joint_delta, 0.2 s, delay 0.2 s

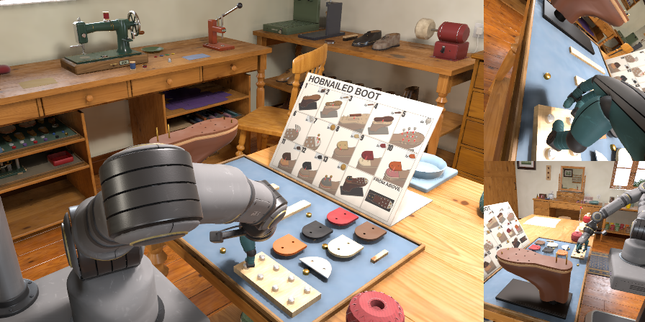R joints 106 50 87 144 -31 26 -52, 337 -1 43, 0 0 -100, 57 82 1, 13, tips 14 22 90, 15 57 92, 5 37 62. Torso joints 501. Base. Camera -140 -553 609, 58 69 -43, 76 -64 -1

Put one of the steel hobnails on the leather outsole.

R491495486501495489500501t500500500i500500500m500500500 B500500500
